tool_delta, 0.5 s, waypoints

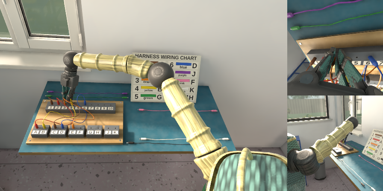R -347 858 832, -16 94 -30, 93 4 -37, 11. Base. Camera 931, 7 69 72, 100 -10 0

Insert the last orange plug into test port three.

R499500500500500500515 B500500500
